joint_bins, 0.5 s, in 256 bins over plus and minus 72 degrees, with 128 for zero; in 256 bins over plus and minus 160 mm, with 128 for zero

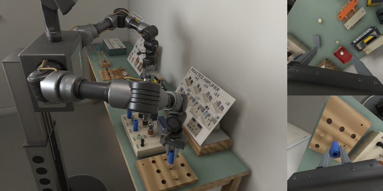R joints 99 28 -126 87 -59 9 91, 571 -276 118, 1 0 -100, -85 53 -1, 28. L joints 110 46 -120 97 -73 12 97, 532 385 223, 0 0 -100, 67 74 0, 110. Torso joints 857. Base. Camera 353 -997 871, 9 85 -51, 100 -8 3

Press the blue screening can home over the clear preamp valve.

144 124 137 147 117 134 148 0 128 128 128 128 128 128 128 255 127 128 128 128
